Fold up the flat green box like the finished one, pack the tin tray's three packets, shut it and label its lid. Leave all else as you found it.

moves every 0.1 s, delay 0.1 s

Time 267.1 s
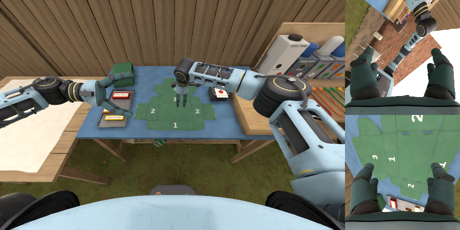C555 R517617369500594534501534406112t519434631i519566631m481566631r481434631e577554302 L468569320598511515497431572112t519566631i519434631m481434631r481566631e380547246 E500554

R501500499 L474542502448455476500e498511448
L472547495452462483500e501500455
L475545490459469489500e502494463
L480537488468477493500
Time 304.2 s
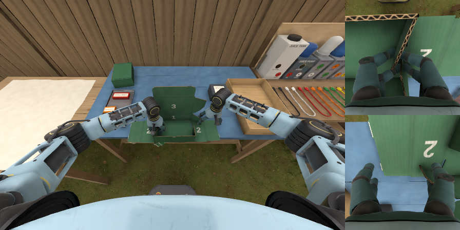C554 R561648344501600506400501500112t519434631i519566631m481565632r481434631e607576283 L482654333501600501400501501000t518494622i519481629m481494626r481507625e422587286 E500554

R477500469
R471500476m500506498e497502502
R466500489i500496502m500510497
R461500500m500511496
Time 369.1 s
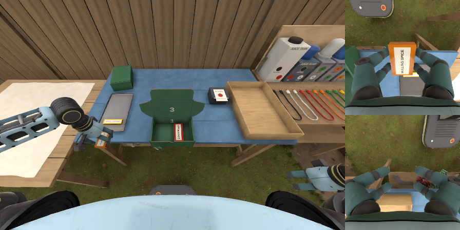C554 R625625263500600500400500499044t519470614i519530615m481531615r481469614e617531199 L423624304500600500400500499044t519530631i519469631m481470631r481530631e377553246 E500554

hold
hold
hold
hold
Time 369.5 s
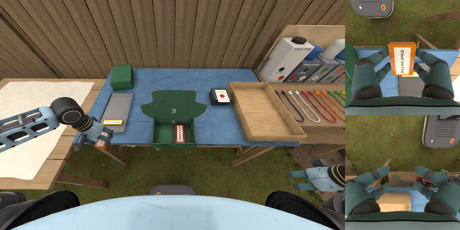C555 R626625261500600500400500499044t519470614i519530615m481531615r481469614e619530196 L424625302500600500400500499044t519530631i519469631m481470631r481530631e380553242 E500554

hold
hold
hold
hold
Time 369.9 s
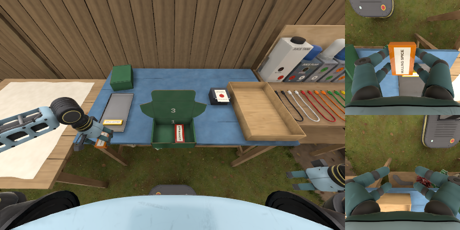C554 R626625261500600500400500499044t519470614i519530615m481531615r481469614e619530196 L424625302500600500400500499044t519530631i519469631m481470631r481530631e379553243 E500554

L515500513
L530501528
L542502540500499500500
L547502541
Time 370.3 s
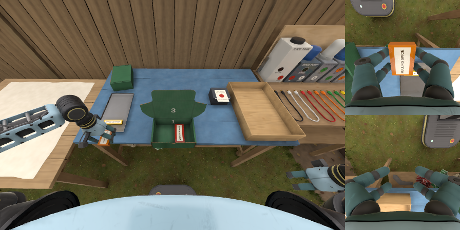C554 R626625262500600500400500499044t519470614i519530615m481531615r481469614e619530197 L428625307500600500400500499044t519530631i519469631m481470631r481530631e381557249 E500554

L551502537501499500500
L554502531
L557502521
L560503512
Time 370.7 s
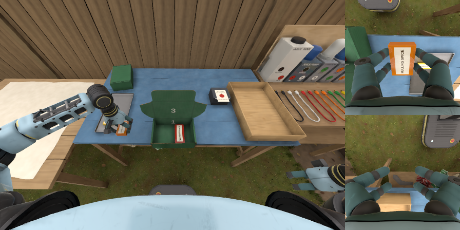C555 R626625261500600500400500499044t519470614i519530615m481531615r481469614e619530196 L445626320500600499400500498044t519530631i519469631m481470631r481530631e391570267 E500554

L563503506
L564504503e543514534
L564503502501500500500e545511532
L563504502
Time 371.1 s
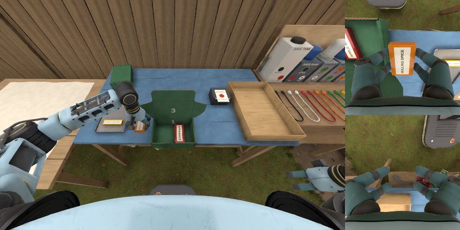C554 R626625261500600500400500499044t519470614i519530615m481531615r481469614e619530196 L467627324500600500400500498044t519530631i519469631m481470631r481530631e405577280 E500554

L561505502
L557508502
L544517501
L530528500
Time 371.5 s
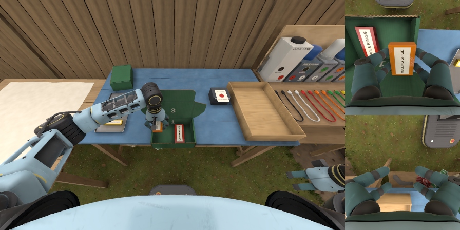C555 R626625261500600500400500499044t519470614i519530615m481531615r481469614e618530196 L488629326499600500400499498044t519530631i519469631m481470631r481530631e421580290 E500554

L514539500
L504545499
L499544499
L498539499
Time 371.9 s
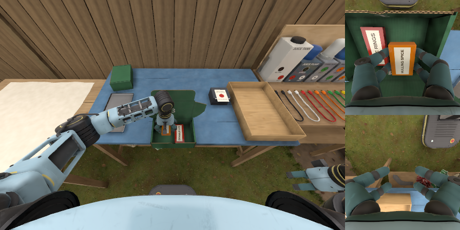C555 R626625261500600500400500499044t519470614i519530615m481531615r481469614e618530196 L496641326499600500400499498044t519530631i519469631m481470631r481530631e429585290 E500554

L498531499
L499523499
L498514499
hold
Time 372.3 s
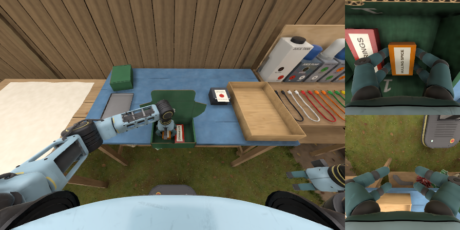C555 R626625261500600500400500499044t519470614i519530615m481531615r481469614e618530196 L496653326499600500400499498044t519530631i519469631m481470631r481530631e431589288 E500554

hold
L499499499
hold
hold
hold
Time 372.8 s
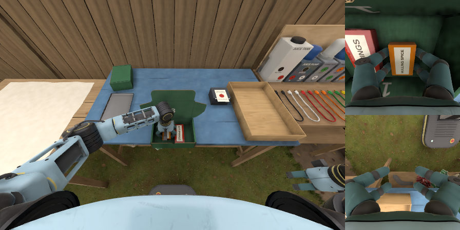C555 R626625261500600500400500499044t519470614i519530615m481531615r481469614e618530196 L496655326500600500400500498044t519530631i519469631m481470631r481530631e431589288 E500554

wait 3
Lt500495499i500509499m500508499r500492499
Lt500499500i500499500m500499500r500499500
Lt500502500i500498500m500498500r500502500
Lt500504500i500496500m500496500r500504500
L499499499t500507500i500494500m500494500r500507500
Lt500507500
Lt500504500i500497500m500497500
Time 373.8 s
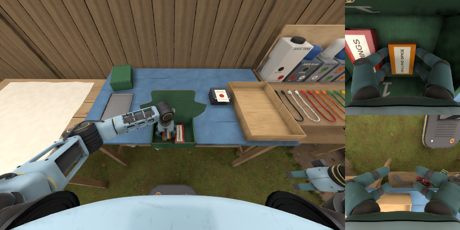C555 R626625261500600500400500499044t519470614i519530615m481531615r481469614e618530196 L496655326500600500400500498052t519534631i519465631m481465631r481534631e431589288 E500554

hold
L499493499
L499481499
L499465499
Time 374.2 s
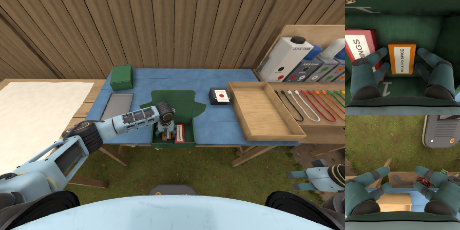C555 R626625261500600500400500499044t519470614i519530615m481531615r481469614e618530196 L496654326500600500400500498059t519538631i519462631m481463631r481538631e431589288 E500554

L499452499e493482510
L495446499
L487448499
L473458498
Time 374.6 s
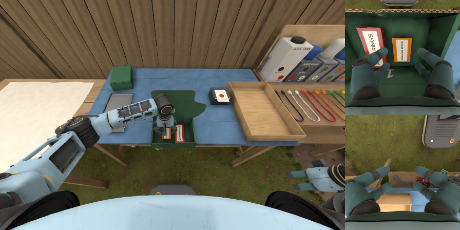C555 R626625261500600500400500499044t519470614i519530615m481531615r481469614e618530196 L496640326500600501400500498059t519538631i519462631m481463631r481538631e428584290 E500554

L456472497
L442485496
L434492495
L432495495
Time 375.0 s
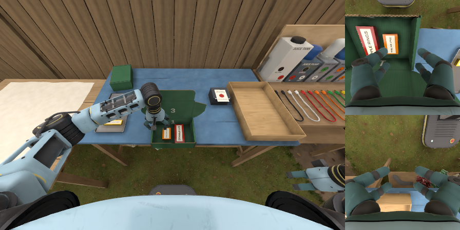C555 R626625261500600500400500499044t519470614i519530615m481531615r481469614e618530196 L483628325500600501400500498059t519538631i519462631m481463631r481538631e416579288 E500554

L431496495
L433496496499499501500
L436496496499498500500
L444497499500494500500
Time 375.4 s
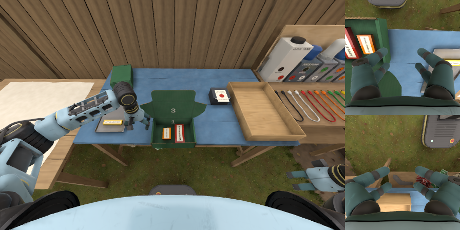C554 R626625261500600500400500499044t519470614i519530615m481531615r481469614e619530196 L460626324500600501400500498059t519538631i519462631m481463631r481538631e400575276 E500554

L456497504500488500500
L468499507500483501500
L476499510500479501500
L480500511500477501500
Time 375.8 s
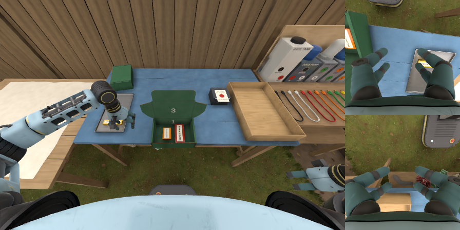C554 R626625261500600500400500499044t519470614i519530615m481531615r481469614e619530196 L443626325501600500401501486059t519538631i519462631m481463631r481538631e392570268 E500554

L481499511500477500500
L481499511500477500500
L481500510500477500500
L481500511500476500500
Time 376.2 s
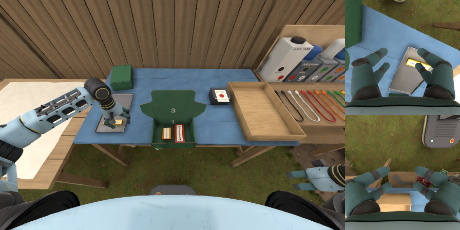C554 R626625261500600500400500499044t519470614i519530615m481531615r481469614e619530196 L436625329500600500409500459059t519538631i519462631m481463631r481538631e391570267 E500554

L481500511500476501500
L481499511500477501500
L481499511501477501500e499496501
L481499511501477500500
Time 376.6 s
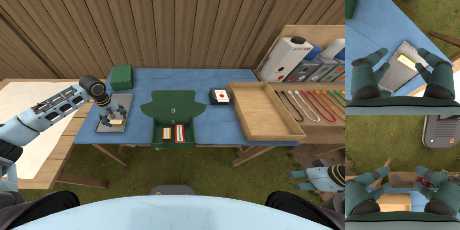C554 R626625261500600500400500499044t519470614i519530615m481531615r481469614e619530196 L430626333500600499424500435059t519538631i519462631m481463631r481538631e391570267 E500554

L481500511501477500500
L481500511500477500500
L481500511500477500500
L481499511500477500500
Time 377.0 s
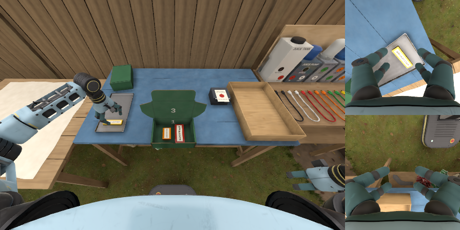C554 R626625261500600500400500499044t519470614i519530615m481531615r481469614e619530196 L423626337500600500446500416059t519538631i519462631m481463631r481538631e391569268 E500554

L482499511501477500500
L482500510501477501500
L481502510501477501500
L481505511500477500500
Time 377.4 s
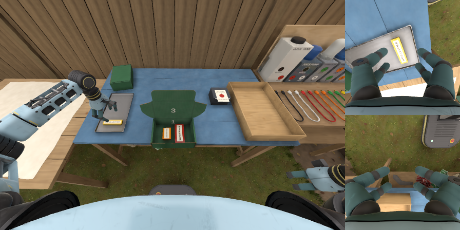C555 R626625261500600500400500499044t519470614i519530615m481531615r481469614e619530196 L417626341500600500471500404059t519538631i519462631m481463631r481538631e392569269 E500554

L481509511500477500500
L485509509500481500500
L491505505501488501500
hold
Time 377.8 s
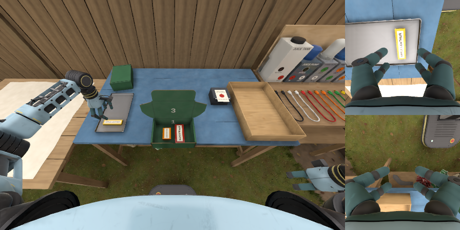C555 R626625261500600500400500499044t519470614i519530615m481531615r481469614e619530196 L410628345500600499498499400059t519538631i519462631m481463631r481538631e393570271 E500554

L499500499
hold
hold
hold
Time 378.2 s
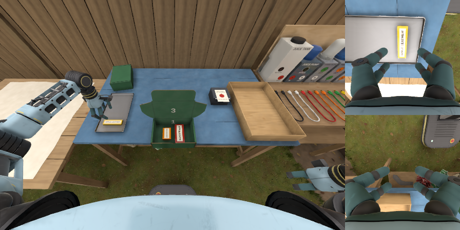C554 R626625261500600500400500499044t519470614i519530615m481531615r481469614e619530196 L409629346499600500503500400059t519538631i519462631m481463631r481538631e393570271 E500554

L500518499500501500500t500495500i500505500m500505500r500495500
L500536499
L500548499500502499500t500495500i500505500m500505500r500495500
L500548499t500495500i500505500m500505500r500495500
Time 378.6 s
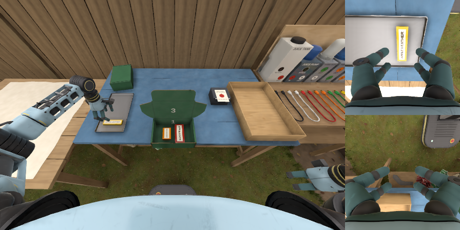C554 R626625261500600500400500499044t519470614i519530615m481531615r481469614e619530196 L409636346500600500502500400052t519534631i519466631m481466631r481534631e394572271 E500554

L500542499t500499500i500502500m500502500r500498500
L500536499t500496500i500507499m500507499r500493499
L500526499t500498500i500503500m500502500r500497500
L500518499t500496499i500507499m500506499r500494499
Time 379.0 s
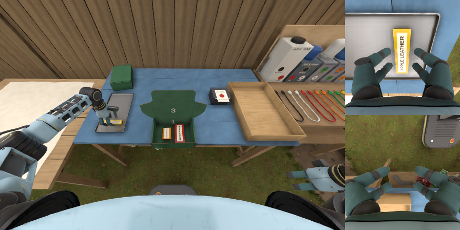C555 R626625261500600500400500499044t519470614i519530615m481531615r481469614e619530196 L409651346500600500501500400043t519530631i519470631m481471631r481530631e398578272 E500554

L500509499t500499500i500499500m500499500r500500501e502500502
Li500499500m500499500r500501500
hold
Lt500501500r500501500
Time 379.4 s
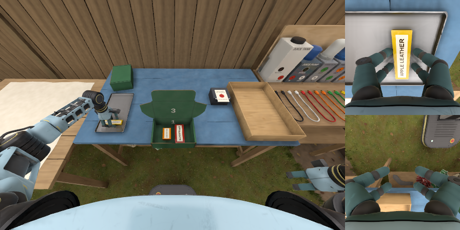C555 R626625261500600500400500499044t519470614i519530615m481531615r481469614e619530196 L409655346500600500501500400040t519528631i519472631m481472631r481528631e399579273 E500554

hold
Lt500494500i500506500m500505500r500494500
Lt500499500i500502500m500502500r500498500
Lt500495499i500508498m500508498r500492498
Lt500496500i500505500m500504500r500495500
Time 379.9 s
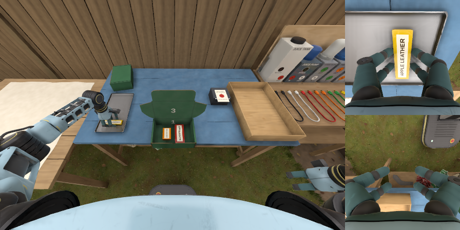C555 R626625261500600500400500499044t519470614i519530615m481531615r481469614e619530196 L409655346500600500501500400035t519526631i519474631m481474631r481526631e399579273 E500554

Lm500504500
Lt500499500i500502500m500502500r500498500
Lt500496499i500509498m500509498r500491498
Lt500492497i500515495m500515495r500485495
L500498499t500491497i500516495m500516495r500484495
L500487499
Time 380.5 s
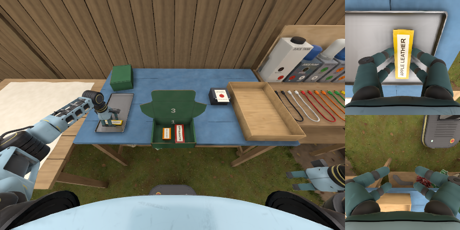C554 R626625261500600500400500499044t519470614i519530615m481531615r481469614e619530196 L409655346500600500501500400030t519524631i519477631m481476631r481523631e399579273 E500554

L499472499r500485495
L500457499
L501449498500501500500
L504448496500505500500
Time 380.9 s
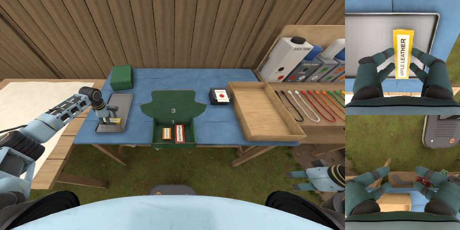C555 R626625261500600500400500499044t519470614i519530615m481531615r481469614e619530196 L409647346500600500501500400030t519523630i519477631m481477630r481523631e397576271 E500554

L507452494499510500500
L512461491499515500500
L516471489499519500500
L518482488500522500500
